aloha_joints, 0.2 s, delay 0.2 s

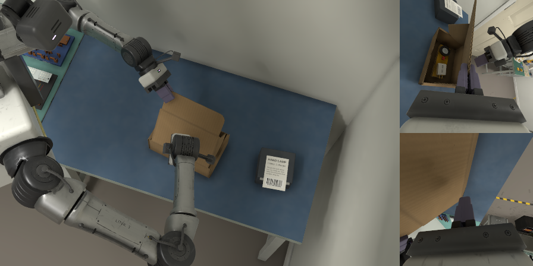R joints 60 52 -86 113 -103 63 89, 425 -179 175, -4 34 -94, -50 -82 -28, 0. L joints 40 29 -60 110 61 -43 26, 473 -31 256, 25 -84 -48, -67 -51 54, 2. Torso joints 478. Base. Camera 185 -723 1780, 20 33 -92, 90 -43 4
[0.693, 0.511, -1.048, 1.929, 1.058, -0.750, 0.452, 0.03, 1.054, 0.903, -1.509, 1.979, -1.797, 1.098, 1.558, 0.00, 0.478, 0.000, 0.000, 0.000]

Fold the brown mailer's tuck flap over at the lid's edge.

[0.692, 0.513, -1.048, 1.909, 1.093, -0.731, 0.426, 0.04, 1.001, 0.818, -1.501, 1.941, -1.870, 1.039, 1.697, 0.00, 0.478, 0.000, 0.000, 0.000]
